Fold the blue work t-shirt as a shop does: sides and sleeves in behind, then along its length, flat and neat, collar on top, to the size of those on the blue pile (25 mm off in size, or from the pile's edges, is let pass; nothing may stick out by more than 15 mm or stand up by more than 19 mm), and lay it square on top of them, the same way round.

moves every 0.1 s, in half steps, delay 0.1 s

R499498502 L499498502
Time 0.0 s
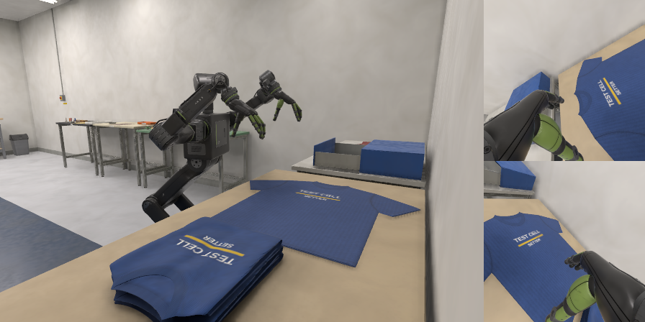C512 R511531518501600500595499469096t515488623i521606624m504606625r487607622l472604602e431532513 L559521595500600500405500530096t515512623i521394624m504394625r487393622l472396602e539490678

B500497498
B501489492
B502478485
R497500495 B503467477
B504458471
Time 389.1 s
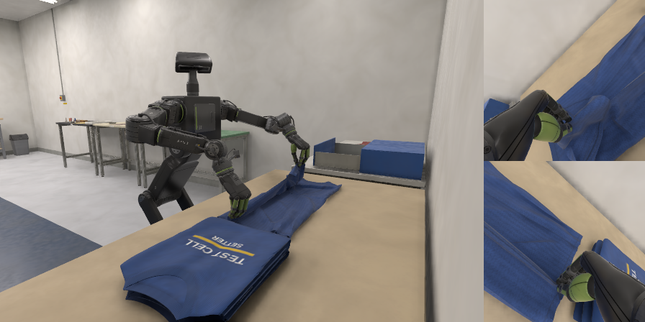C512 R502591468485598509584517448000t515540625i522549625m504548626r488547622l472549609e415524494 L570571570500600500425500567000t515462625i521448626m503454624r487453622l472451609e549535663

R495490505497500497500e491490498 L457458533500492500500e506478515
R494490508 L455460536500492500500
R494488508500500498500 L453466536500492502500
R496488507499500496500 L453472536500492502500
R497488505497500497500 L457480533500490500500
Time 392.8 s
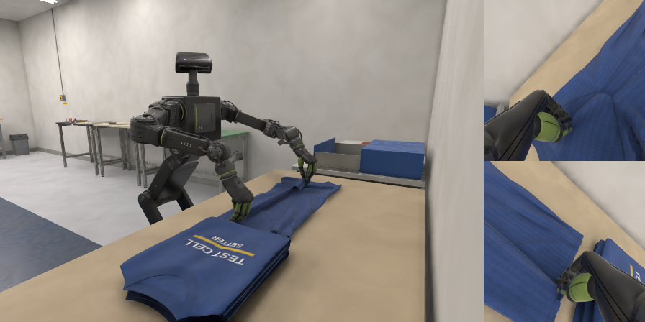C512 R504593465483598511583520449000t515540625i522549625m504548626r488547622l472549609e419524494 L581589565500600500430500571000t515462625i521448626m503454624r487453622l472451609e546541658

R500502502500500502500 L508516498500502498500
hold
L500500502
hold
hold
R500498502
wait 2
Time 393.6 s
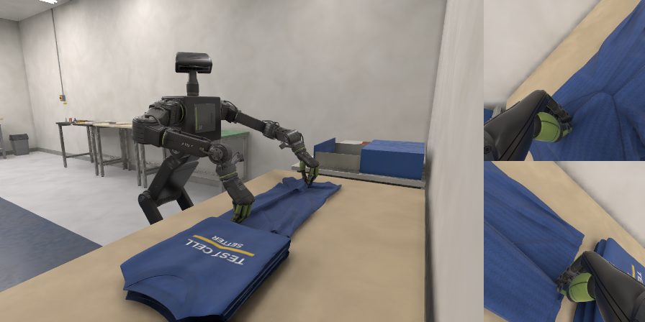C512 R504594465482598511583521449000t515540625i522549625m504548626r488547622l472549609e420525494 L582592565501600500430500572000t515462625i521448626m503454624r487453622l472451609e546542657

hold
L500496500
L501494496500502500500
L502492491
L503490489498502500500
L503490487498504500500
R499496502 L504492484500504500500
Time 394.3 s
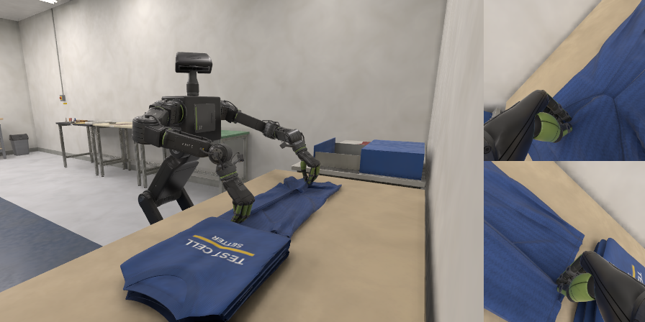C512 R504594465482598511583521449000t515540625i522549625m504548626r488547622l472549609e420525494 L583591562500600500431500573000t515462625i521448626m503454624r487453622l472451609e546541655

L506494482500504500500
L506496482
L506498482500504500500
L508502484
L507502486500502498500
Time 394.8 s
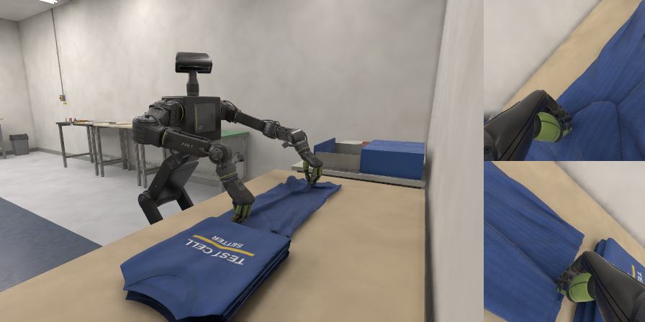C512 R504594465482598511583521449000t515540625i522549625m504548626r488547622l472549609e420525494 L584590556500600500434500576000t515462625i521448626m503454624r487453622l472451609e545540648

L505502488500502498500
L502502491
L503502495498502500500
hold
hold
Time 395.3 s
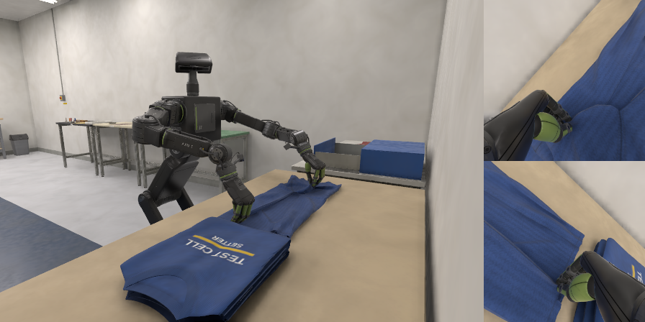C512 R504594465482598511583521449000t515540625i522549625m504548626r488547622l472549609e420525494 L586591553500600500436500577000t515462625i521448626m503454624r487453622l472451609e544540645

hold
hold
R499500502 L497500505502500501500
L497504505503500503500
R500502502 L497506505503500503500
R500502502 L498506507503500503500i498523489e500494494
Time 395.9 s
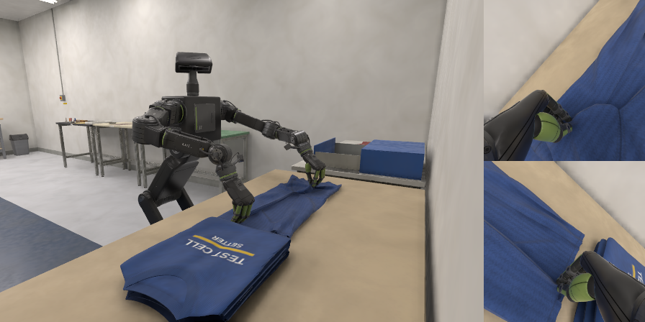C512 R504594465482598511583521449000t515540625i522549625m504548626r488547622l472549609e420525495 L586592554499600501436498577000t515462625i521448626m503454624r487453622l472451609e544540644

R500502502 L498506507505500503500
R499502504 L498502507
R499500504
L499500504
hold
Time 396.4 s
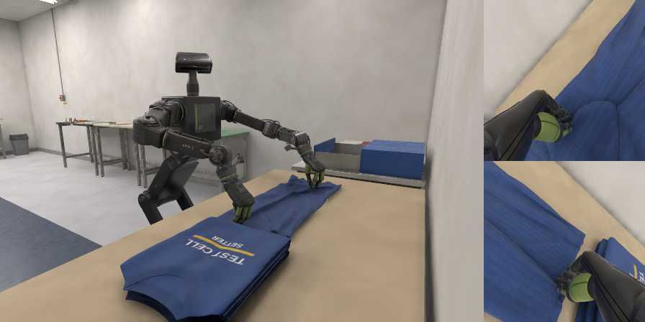C512 R504595465482598511583521449000t515540625i522549625m504548626r488547622l472549609e421525495 L585594555497600504436495577000t515462625i521448626m503454624r487453622l472451609e544539644

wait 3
R502498501t504529486i497485493m501493496r500503500l500502500 L500498500t503470486i498518492m502504497r500497500l499497500
R506498499t502510494i499500498m500506499r500507500l499510501 L503496497t501489494i500503497m501492500r500493500l498489501
R506496499t500489499i500516500m500515500r499518502l499518501 L505496497t499509499i499488500m500483501r499482501l499478501
R506494499t500482500i500519500m500519500r500519500l500518500 L505496497t499516500i499484500m500481501r500481500l500483500
R506492499t501479501i498519500m500515500r500515500l501511499 L503494497t499519501i498483499m501486500l501491499
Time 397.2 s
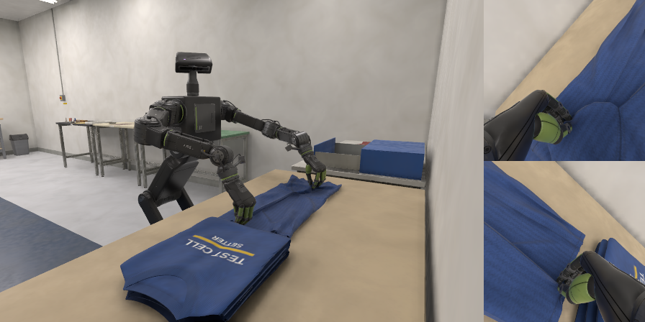C512 R505596464482598511583521449006t515537623i522557625m504558625r487559623l471562610e422526495 L586594554497600504436495577007t515464623i521442626m503442625r487441622l471435611e544539642

R506492499t500490501i499510500m500509500r501508499l501507499 L503492497t500510500i499490499m501490500r501492499l502495499
R506492499i499503500r500504500 L503492497t500503500i500496500m501495500
R506492499t500501500m500501500l501503500 L505492497t500499500r500498500
R504492499i500499500 Li500501500
Li500501500
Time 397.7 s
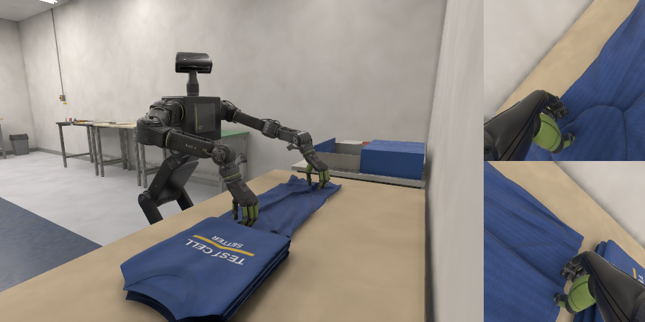C512 R507594463482598511583521449033t515523624i521571625m504571625r487571622l472573609e424526495 L588592552497600504436495577033t515477624i521429626m504429625r488429621l473428609e543538639

hold
hold
R499488504498500499500 L499488502
R501476504497500497500 L500478502498500499500
R501464506497500495500 L500468502495500497500
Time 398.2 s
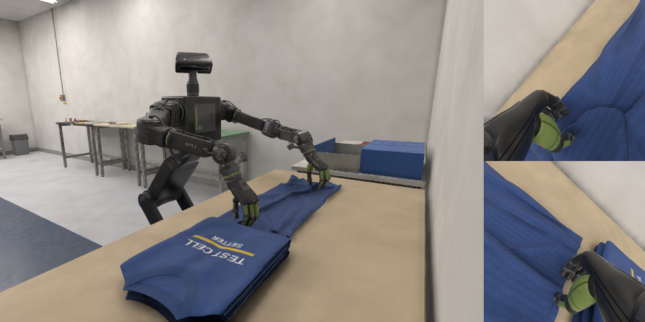C512 R507592463483598510583519448032t515523624i521571625m504570625r487571622l473573609e423525495 L588590552498600503436496577032t515477624i521430626m504429625r487429622l473428609e544537640

R503458505496500493500 L499462502495500497500
R506458507496500491500 L497456503495498495500
R512462505493500489500 L494456501494496493500
R517470504493500487500 L487458497492494494500
R521474503493500487500e502494500 L478460495492492494500
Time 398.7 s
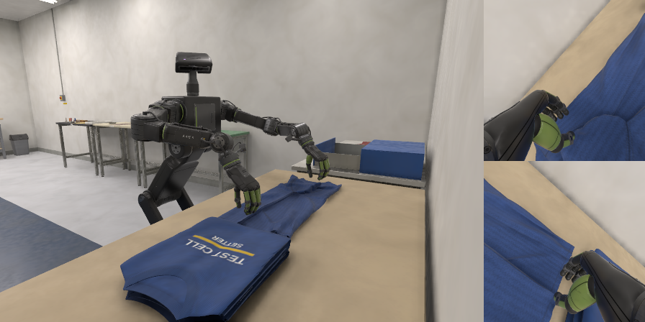C512 R510583464491599505585510448032t515523624i521571625m504570625r487571622l473573609e420522494 L587581551502600498434502575032t515477624i521430626m504429625r487429622l473428609e545535643

R527478501491500488500e506492500 L467462490492492494500
R533480498490500486500 L460464487494492493500
R540482496492500485500 L451468485494492493500
R544486495492500485500 L442470483492494494500e500496492
R542490494491500488500 L444478483492494494500
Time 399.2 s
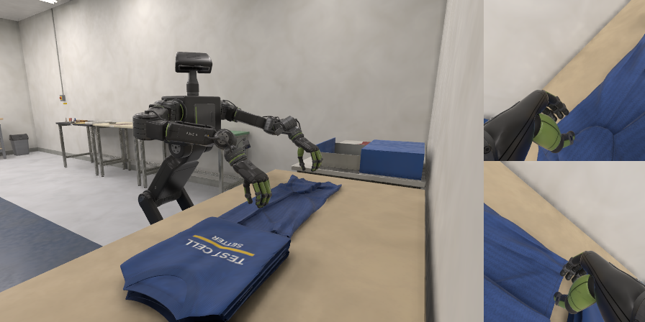C512 R521578462505600497585494447032t515523624i521571625m504570625r487571622l473573609e423522494 L575571546509599491429513569032t515477624i521430626m504429625r487429622l473428609e546534645

R538492495493500489500 L449482484495494495500
R530494497496502493500 L458490490497496497500
R522496499497500495500 L469492493498498499500
R511498501497500497500 L485496498
R502498501
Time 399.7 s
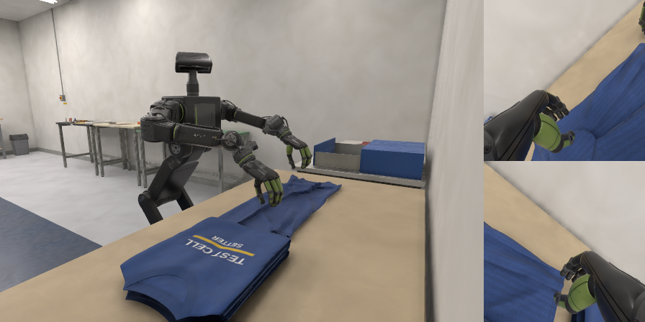C512 R528577460512599493584486448032t515523624i521571625m504570625r487571622l473573609e428523495 L566568543513599488427517566032t515477624i521430626m504429625r487429622l473428609e545535642

hold
hold
R500500500
R502506493501498504500
R508512490503496505500
R509516487503496505500
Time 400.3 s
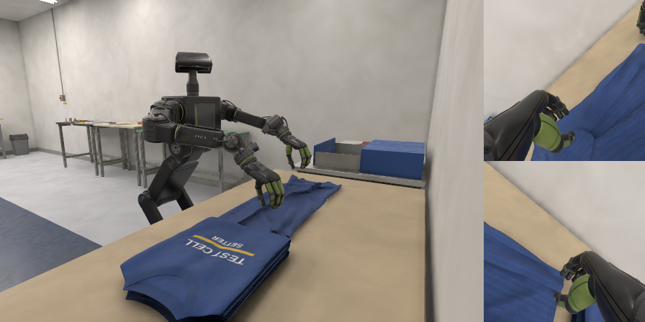C512 R529579458510599494585489449032t515523624i521571625m504570625r487571622l473573609e431524496 L565568543513599489427517566032t515477624i521430626m504429625r487429622l473428609e545535642

R509520485504496507500
R510524483504496509500
R509526485504496509500
R506528490504496509500
R503528495504496509500
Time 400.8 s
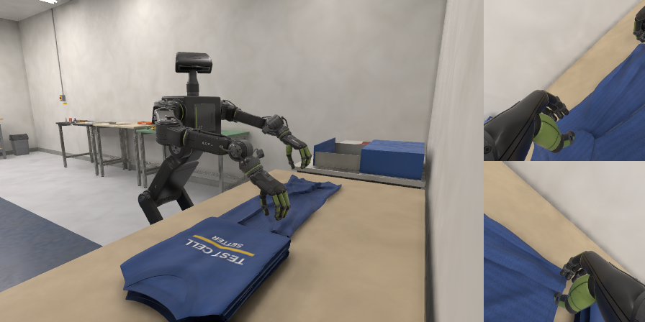C512 R532587454501600500588499452032t515523624i521571625m504570625r487571622l473573609e442527500 L566568543513599489427517566032t515477624i521430626m504429625r487429622l473428609e545535642

R502528500502496508500
R500526500501498504500
R499522502
R499516502
R499510504
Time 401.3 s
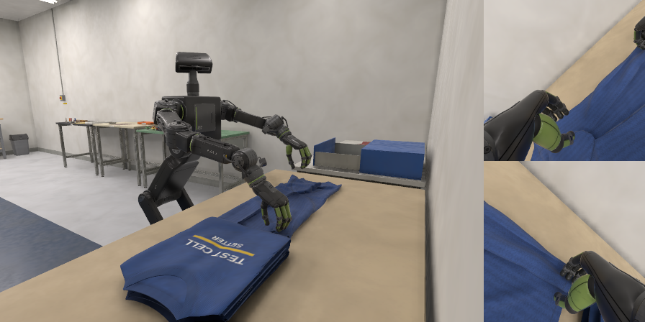C512 R532594453498600502588503453032t515523624i521571625m504570625r487571622l473573609e448531503 L565568543513599489427517566032t515477624i521430626m504429625r487429622l473428609e545535642

R499502504
hold
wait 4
R499500502
R499502502
R499502504
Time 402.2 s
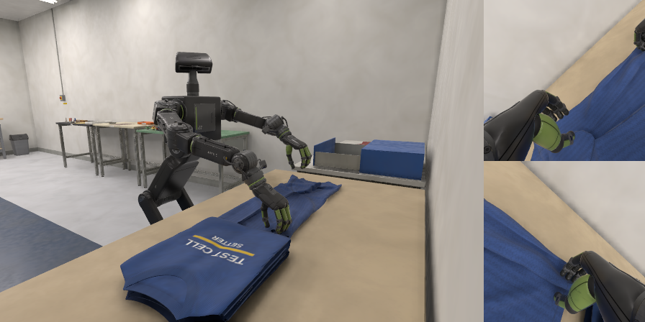C512 R532596453498600501588503453032t515523624i521571625m504570625r487571622l473573609e448532503 L565568543513599489427517566032t515477624i521430626m504429625r487429622l473428609e545535642

R499502504
hold
R497498505
hold
hold
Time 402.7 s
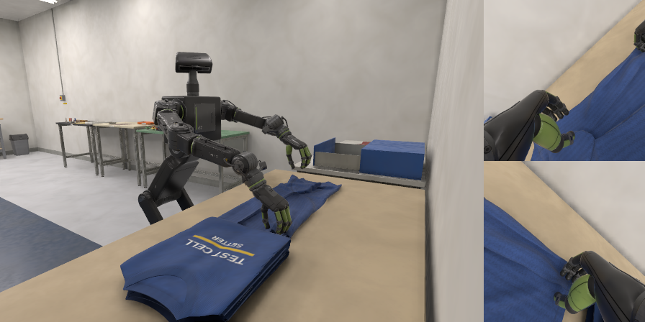C512 R532596453498600502588503453032t515523624i521570625m504570625r487571622l473573609e448532503 L565568543513599489427517566032t515477624i521430626m504429625r487429622l473428609e545535642

hold
hold
hold
R497496505
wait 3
Rt500505500i500495500m500495500r500494500l500496500
R501498504498500499500
R502498501i500495500m500495500r500494500l500495500
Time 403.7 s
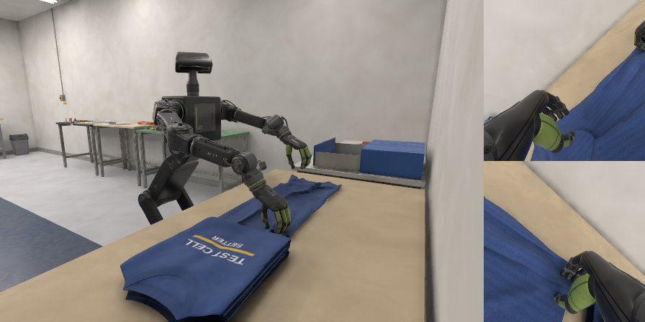C512 R532596453498600501588502453027t515526624i521568625m504568625r487568622l473571609e448532503 L565568543513599489427517566032t515477624i521430626m504429625r487429622l473428609e545535642

R502498501t500504500i500495500m500495500r500494500l500495500
R504496501t500504500i500495500m500495500r500494500l500495500
R504496501t500504500i500495500m500495500r500494500l500495500
R504496501t500504500i500495500m500495500r500494500l500495500
R504496501t500504500i500495500m500495500r500494500l500495500
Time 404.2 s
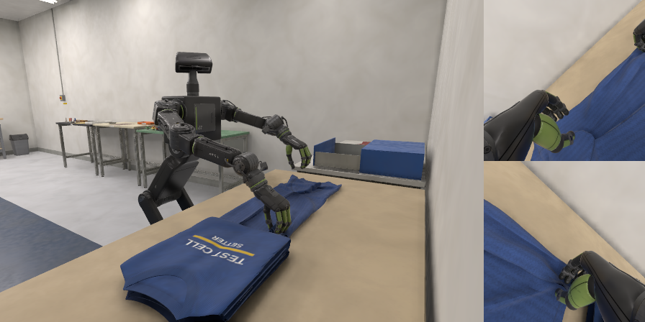C512 R533597453498600501588502453015t515531624i521561625m504561625r487560622l473564609e450532505 L566568543513599489427517566032t515477624i521430626m504429625r487429622l473428609e545535642

R504496501t500505500i500495500m500495500r500494499l500494500
R502496501t500505500i500494500m500495500r500494499l500494500
R502496501t499506500i500494500m500495500r500494500l500494500
R502496501t499506500i500494500m500495500r500495500l500494500
Rt499507499i500493498m500494499l500494500
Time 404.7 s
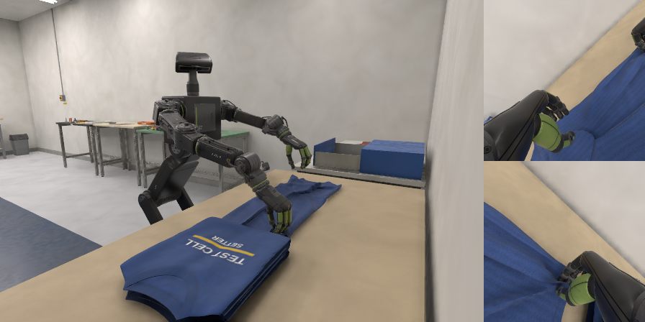C512 R535596452498600501588502453004t516535625i521554626m504553626r487550622l472555610e454532507 L565568543513599489427517566032t515477624i521430626m504429625r487429622l473428609e545535642

R500498502t500507499i500496499m500498499
Rt501519494i499491497m500495498
Rt503531487i498485494m501492496 L499498502
Rt504538481i498480490m501490494
hold
